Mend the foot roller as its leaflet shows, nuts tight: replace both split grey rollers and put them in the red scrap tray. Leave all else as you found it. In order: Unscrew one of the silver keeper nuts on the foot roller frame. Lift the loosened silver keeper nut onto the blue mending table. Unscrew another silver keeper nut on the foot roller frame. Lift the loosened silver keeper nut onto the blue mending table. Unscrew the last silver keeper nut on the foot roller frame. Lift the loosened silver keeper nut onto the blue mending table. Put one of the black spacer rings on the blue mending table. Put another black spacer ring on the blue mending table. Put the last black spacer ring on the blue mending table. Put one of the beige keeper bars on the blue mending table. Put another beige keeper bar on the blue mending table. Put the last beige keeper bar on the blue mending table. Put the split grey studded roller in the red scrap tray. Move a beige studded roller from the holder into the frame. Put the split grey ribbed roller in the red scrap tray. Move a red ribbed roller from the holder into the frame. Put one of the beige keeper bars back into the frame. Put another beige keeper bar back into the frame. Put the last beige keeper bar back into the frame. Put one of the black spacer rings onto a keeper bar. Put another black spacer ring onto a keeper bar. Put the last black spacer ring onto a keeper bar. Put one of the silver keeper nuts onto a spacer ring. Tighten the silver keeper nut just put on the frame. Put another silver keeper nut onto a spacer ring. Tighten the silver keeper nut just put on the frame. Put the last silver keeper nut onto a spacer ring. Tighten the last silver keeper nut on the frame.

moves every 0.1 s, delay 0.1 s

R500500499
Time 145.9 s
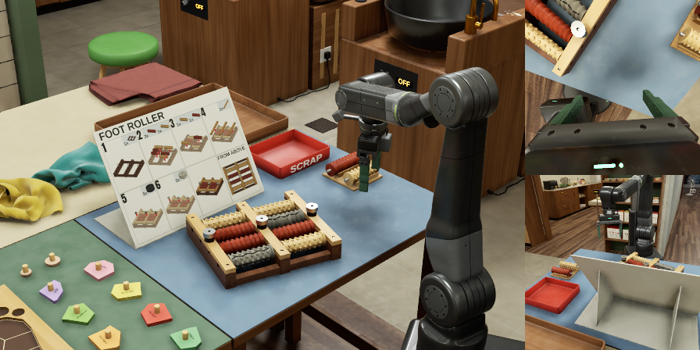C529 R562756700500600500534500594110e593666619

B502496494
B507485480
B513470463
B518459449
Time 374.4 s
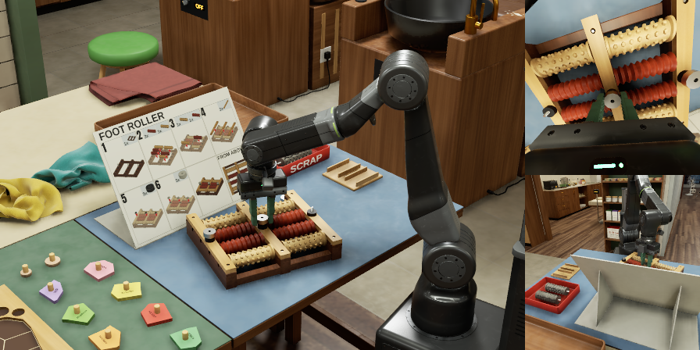C529 R497776683500600500401500486029e570670651

R501499500500555500500
R501499500500555500500
R501499500500555500500
R501499500500555500500
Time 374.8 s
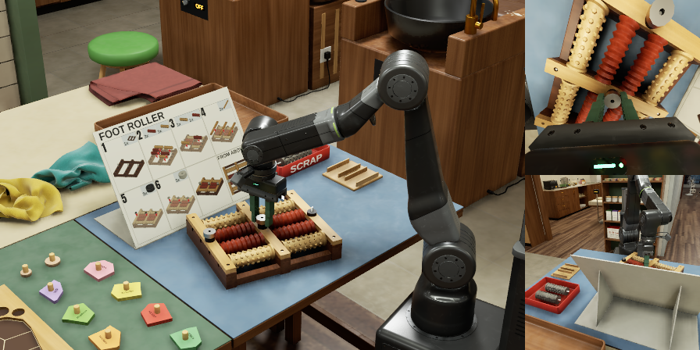C529 R497776683500600500431500572029e570670651

R500499500500555500500
R500499500499555500500
R500499500499555500500
R501499500500555500500
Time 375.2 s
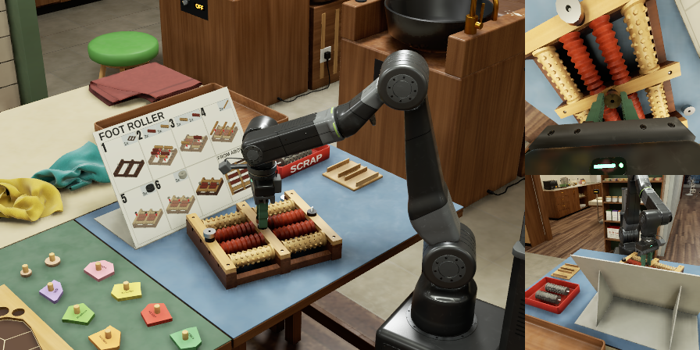C529 R497776683500600500508500600029e570670651

R501499500500555500500
R501499500500555500500
R501499500500555500500
R501499500500555500500
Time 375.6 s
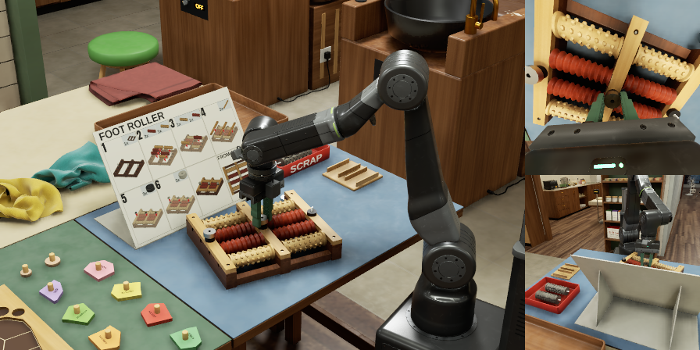C529 R497776683500600500580500560029e570670651

R501499500500555500500
R501499500500555500500
R501499500500555500500
R501499500500555500500
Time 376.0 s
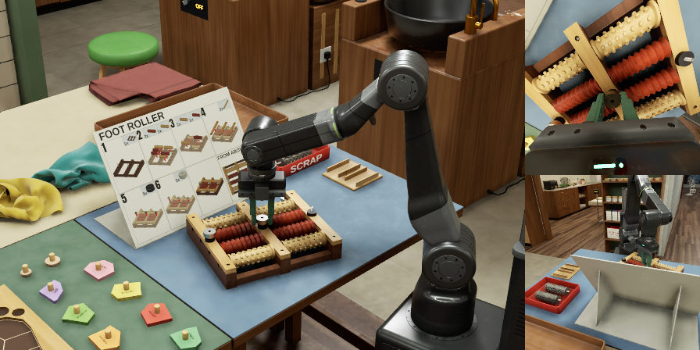C529 R497776683500600500598500480029e570670651

R501499500500555500500
R501499500500555500500
R501499500500555500500
R501499500500555500500
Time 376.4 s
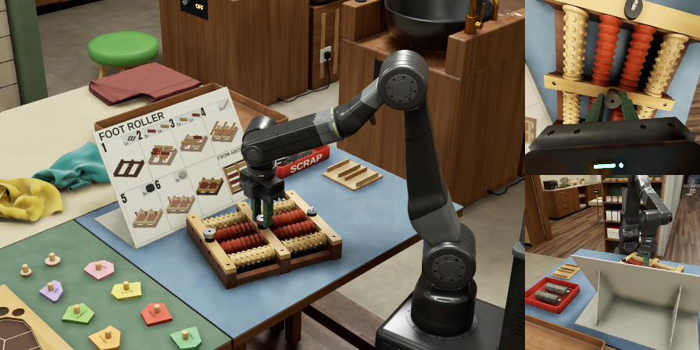C529 R497776683500600500550500413029e570670651

R501499500500551500510
R501499500500532500508
hold
hold
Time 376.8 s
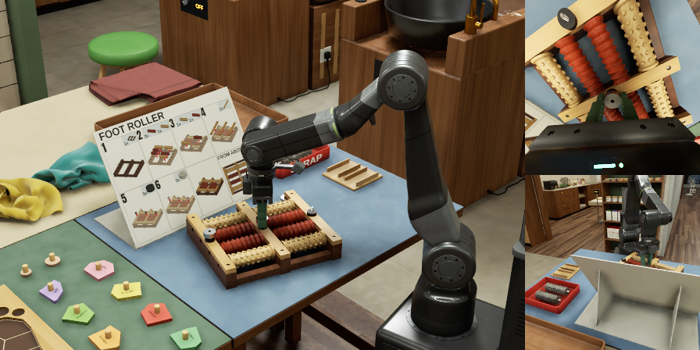C529 R497776683500600500503500400029e570670651

hold
hold
R500500500500496501500
R500500500500477501500
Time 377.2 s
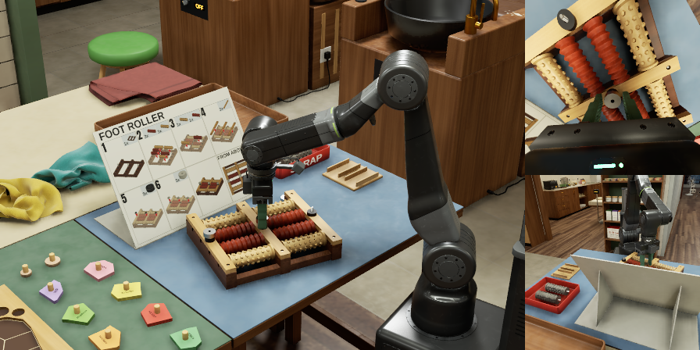C529 R497776683500600500505500400037e570670651

R501499500500456500500
R501499500500447500500
R501500500500445500500
R501500500500445500500
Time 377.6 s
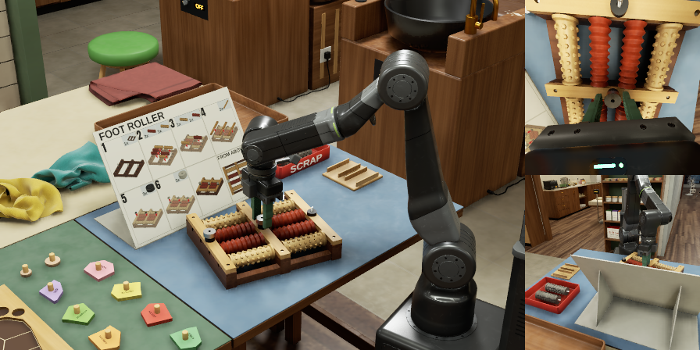C529 R497776683499600500572500430037e570670651

R501499500500445500500
R501499500500445500500
R501499500500445500500
R501500500500445500500
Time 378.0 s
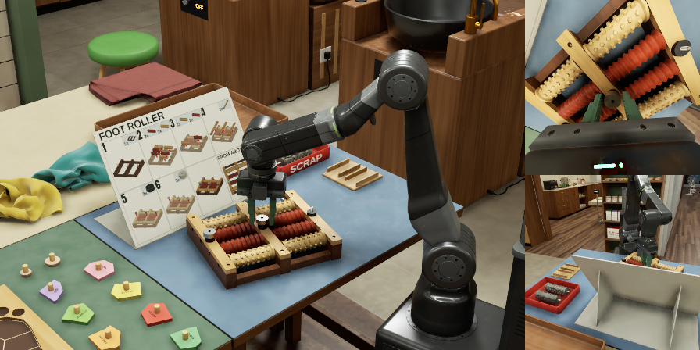C529 R497776683500600500600500508037e570670651

R501500500500445500500
R501500500500445500500
R500499500500445501500
R500499500500445501500
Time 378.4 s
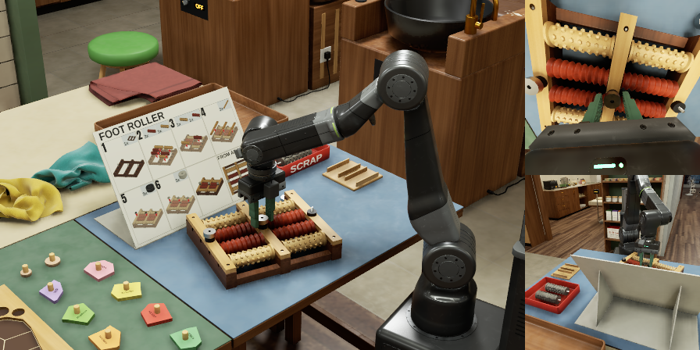C529 R497776683500600499560501580037e570670651

R501499500501445500500
R501500500501445500500
R501500500500445500500
R501499500500446500500
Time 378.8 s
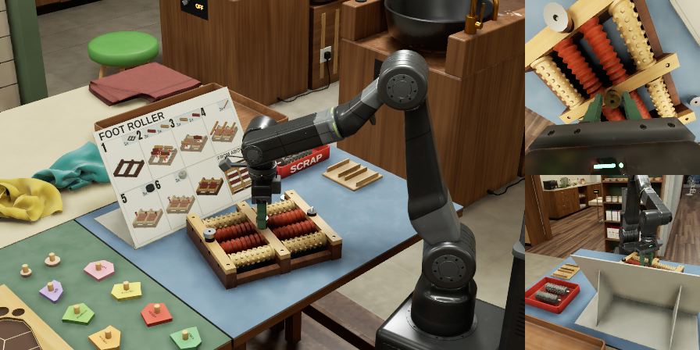C529 R497776683500600500480500598037e570670651

R501499500500446500500
R501499500500445500500
R501500500500445500500
R501500500500445501500
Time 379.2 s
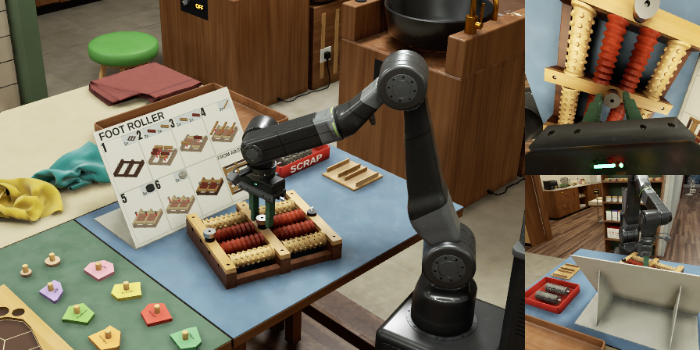C529 R497776683500600500414500551037e570670652

R500499500500445501500
R501499500501445500500
R501500499501445500500
R501500499500445500500
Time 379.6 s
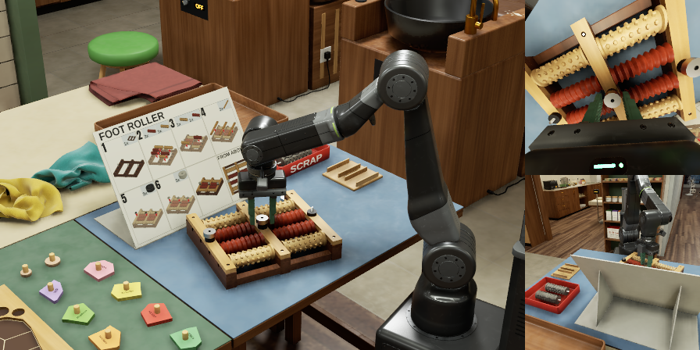C529 R497776683500600500402500479037e570670651

R501499500500449500480
R500499500500469501500
R500499500500489501500
hold
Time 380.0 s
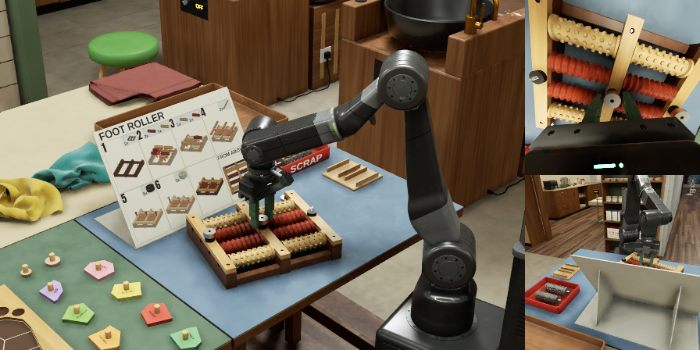C529 R497776683499600500431500427029e570670651

hold
hold
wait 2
R501500500500524500500
R501500500499547500500
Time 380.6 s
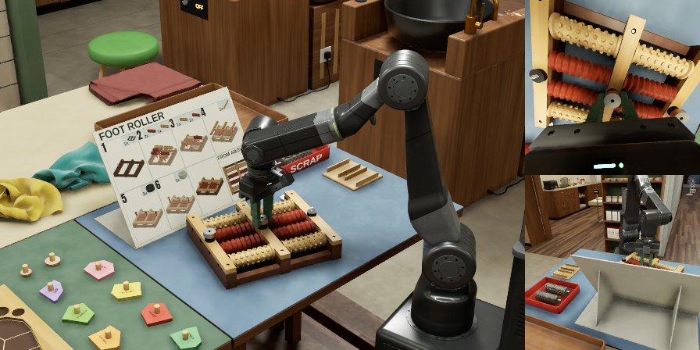C529 R497776683500600500421500438029e570670651

R501500500499554500500
R501500500500555500500
R501500500500555500500
R501500500500555500500
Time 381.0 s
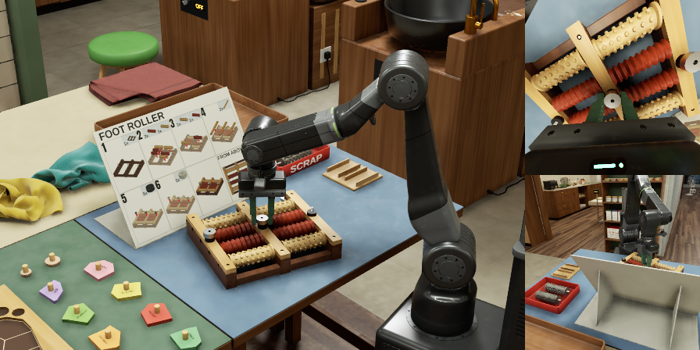C529 R497776683500600500402500517029e570670651

R501500500500555500500
R501500500499555500500
R500500500499555500500
R500500500500555500500
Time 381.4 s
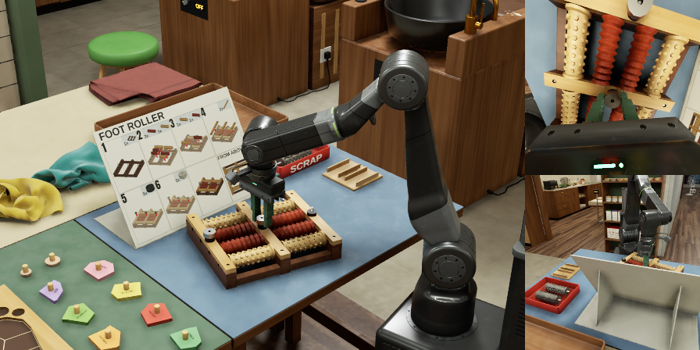C529 R497776683499600500448500585029e570670651

R500500500500555500500
R500500500500555500500
R500500500499555500500
R500500500499555500500
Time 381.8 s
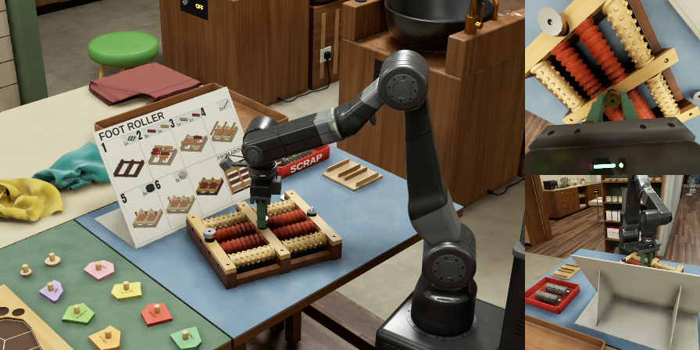C529 R497776683500600500529500596029e570670651

R500500500499555500500
R500500500499555500500
R500500501500555500500
R500500501500555500500
